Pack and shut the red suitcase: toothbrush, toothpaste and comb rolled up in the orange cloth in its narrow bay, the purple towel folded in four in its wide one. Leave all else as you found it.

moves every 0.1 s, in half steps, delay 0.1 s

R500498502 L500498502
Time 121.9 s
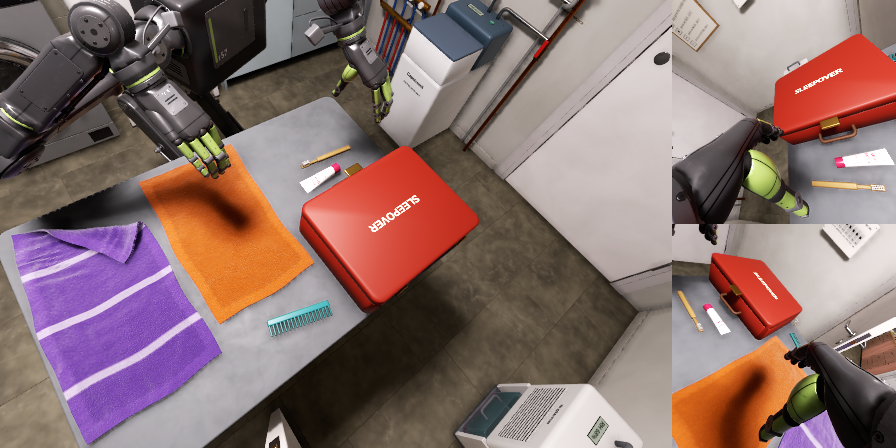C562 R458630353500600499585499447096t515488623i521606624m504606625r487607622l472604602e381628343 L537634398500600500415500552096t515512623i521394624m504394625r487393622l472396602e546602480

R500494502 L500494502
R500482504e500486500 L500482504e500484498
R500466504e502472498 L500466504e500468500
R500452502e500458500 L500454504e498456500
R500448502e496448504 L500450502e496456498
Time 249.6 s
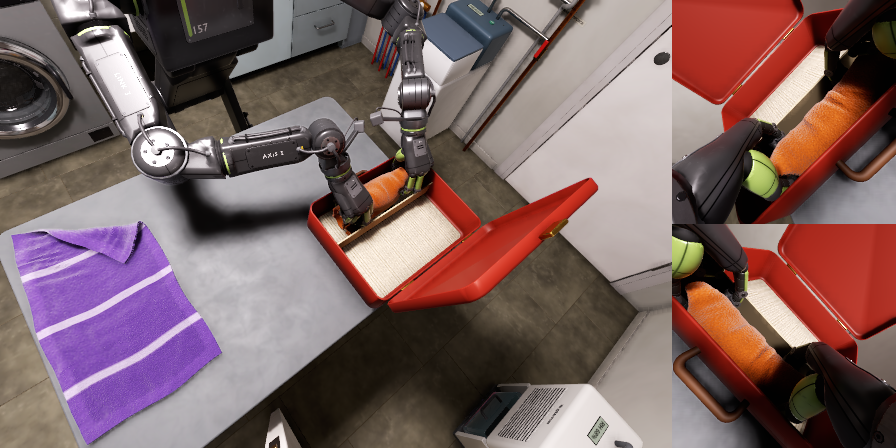C562 R538672348496600504578505438044t514517625i524579625m506573625r490540565l479539559e445628345 L573673376498600505457495590043t514480624i524418626m507425624r490460566l478461559e567623472

R498452502t501507499i500493500m500491499r500500497 L500484502t504526499
R498444502t500497500i501497500m500495501r500500497l501500498 L500466500t504529498m497468498
R496442502t499492501i501499501m500498502l500500498e509466490 L498446500t505531497m497469497
R494444502t500494501i500499501m500498502r500501498l500501499e508468492 L496436502t504523499m498483500
R490446499t500497501m500498501r500501501l500500501e504472492 L496432502t502504500i499505500m500499500r500499499l501500499
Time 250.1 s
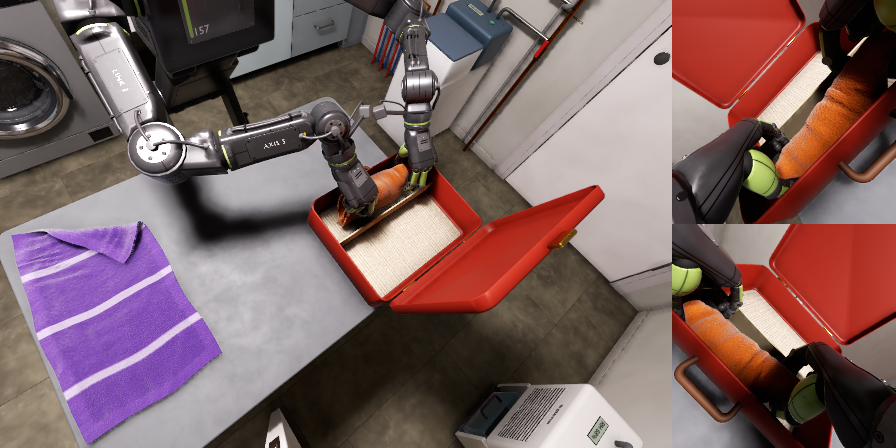C562 R538660347497600504578505437034t515520624i524573625m506565625r490540561l479539555e446622343 L574666376498600505457495590049t514482624i524418626m506420625r490460566l478461559e567621473

R476456491t500499500i500497500m500497500r500500502l500500502e491482487 L496434500t502490498i499509499m500507498r500500497l501500497
R459466474t500502500r500500503l500499503 L488448495t500471496i499513498m500523497
R438484459498500500500i500497500m500498500 L469460482500500500500t501476496m500516497r500500497
R419500450t500495500i500510500m500519500r500500502l500500502 L448470467t499511501i501492500m500493501r500500502l500500502
R411510445t500493500i500512500m500520500r500500502l500500502 L426482454500502500500i501488501r500500502l500500502e493500442
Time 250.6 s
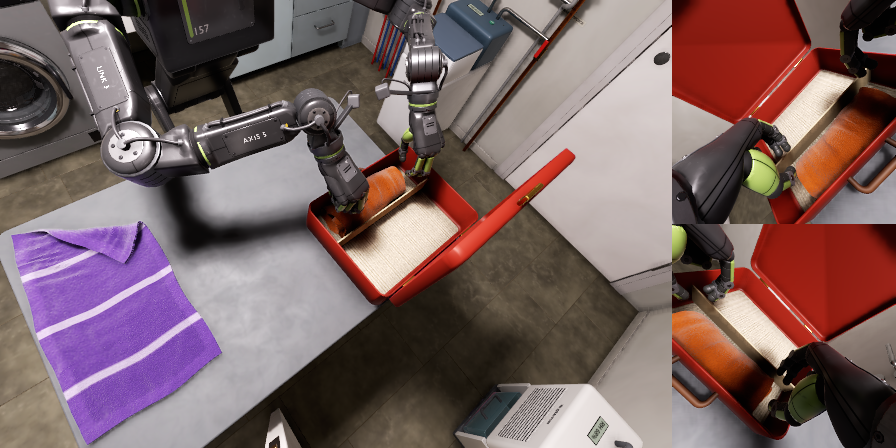C562 R528652341497600502578504437032t515519624i524569626m506562625r490541564l478539558e439618338 L570652374498600504457495590021t517467621i523431624m506431623r490460563l479461557e568616470

R411510445500500498500m500516500 L411492445e488504429
R411508445m500507500 L405498443498502498500r500500501l500500501e482506423
R413508445m500502500 L405500443l500500501e476508421
R413510447500500500500 L407500443e470506416
R411508445 L407500443498502500500
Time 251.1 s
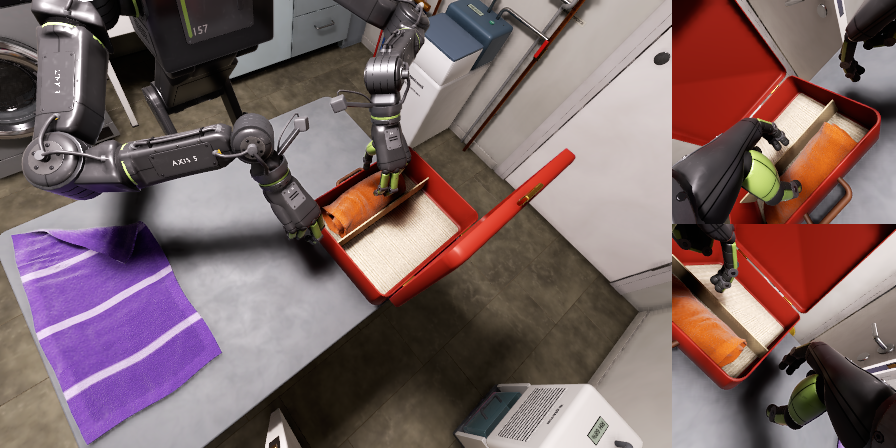C562 R504655326498600502578503437055t515512624i524582626m506582626r490541566l478539560e414620331 L546651359499600504458496591055t515488624i524418625m506418625r490460566l479461559e565617452

R411510447500500498500 L407500443
R413508445498500498500 L407498443
R413510445e409486511 L407498443498502500500
R415508447e417480514 L407500443
R413508447500500498500e423478518 L407500443
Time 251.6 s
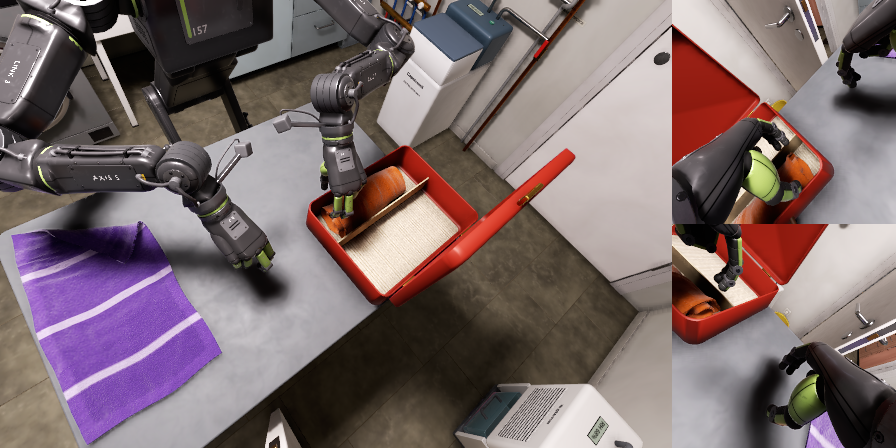C562 R481658311499600501578501437055t515512624i524582626m506582626r490541566l478539560e389619332 L522652342499600503459497591055t515488624i524418625m506418625r490460566l479461559e554618430

R415508447 L409500445496500498500
R419512450 L413506447496502498500
R426514456498500500500 L419514450e433498446
R448514469 L438532463498502500500e448500463
R471512482 L459544476e469492478
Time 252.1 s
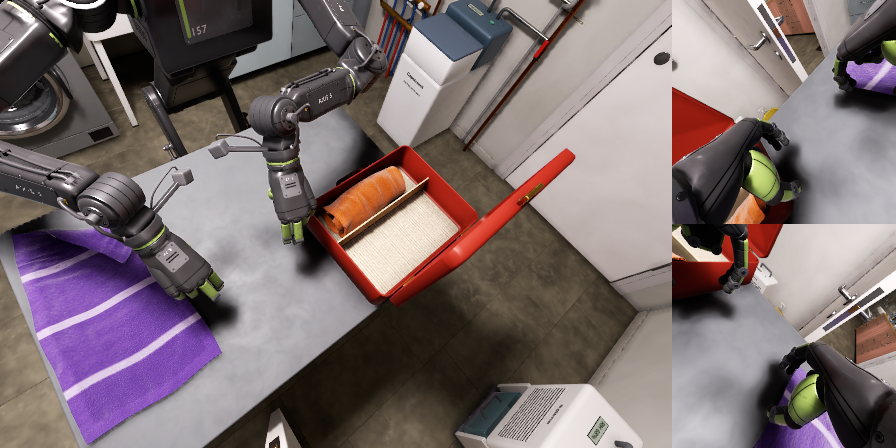C562 R459661297500600500578500437055t515512624i524582626m506582626r490541566l478539560e370614337 L498654327500600502460499592055t515488624i524418625m506418625r490460566l479461559e536618412

R488506493 L480542491e488490491
R498502502 L496530500e498488496
L500516502498500500500e500492498
hold
hold
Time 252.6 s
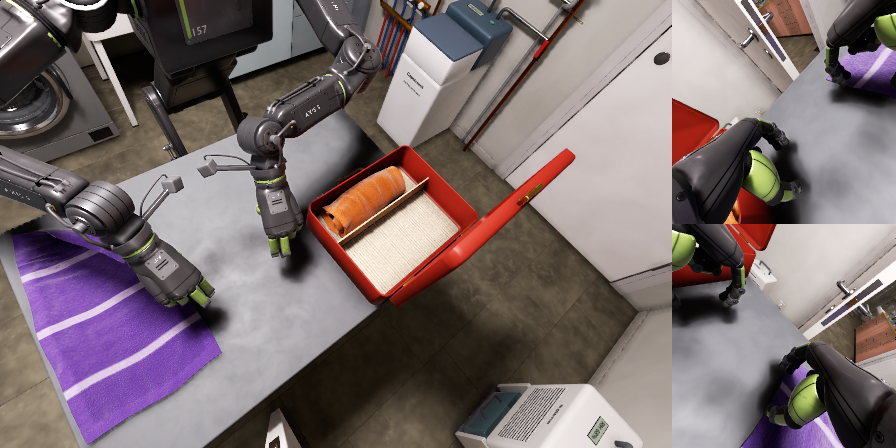C562 R456663296500600500578500437055t515512624i524582626m506582626r490541566l478539560e367613339 L494663324500600500461500592055t515488624i524418625m506418625r490460566l479461559e532615409

hold
hold
B498495500
B494485500
R498498502500500498500 B489474500
B484465500
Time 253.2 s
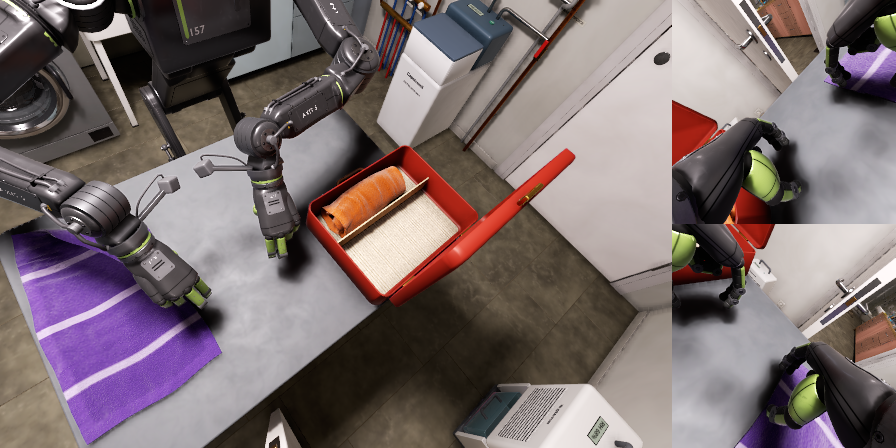C562 R454663295499600500578501438055t515512624i524582626m506582626r490541566l478539560e364613338 L492663323500600500461500592055t515488624i524418625m506418625r490460566l479461559e529615408

B481458500
B479452500
B478448500
B477446500
B477447500
